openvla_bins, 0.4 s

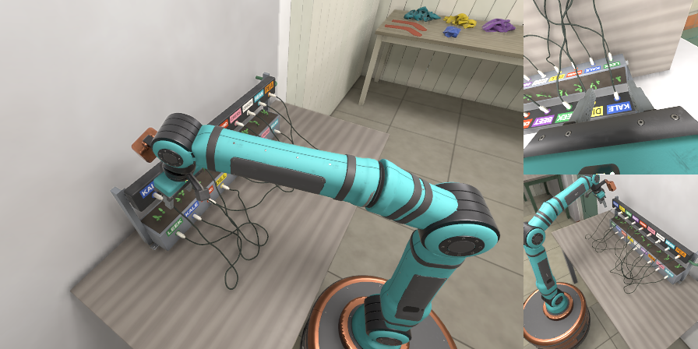R -216 54 691, -26 53 81, -53 62 -58, 58. Camera 833, -2 -69 -72

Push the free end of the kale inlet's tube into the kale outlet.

157 127 101 128 128 128 134
